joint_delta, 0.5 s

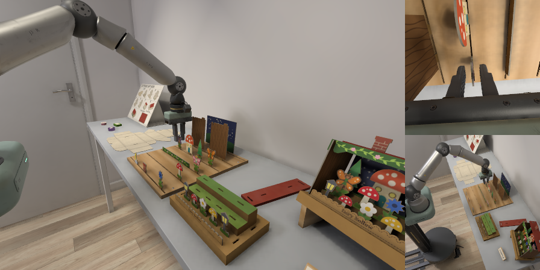R joints -28 56 -30 81 32 51 79, 643 100 53, 0 0 -100, -100 0 0, 22. Torso joints 553. Base. Camera 251 -586 315, 58 76 -30, 80 -61 -1

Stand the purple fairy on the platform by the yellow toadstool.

R500500500500500500500478 B500500500
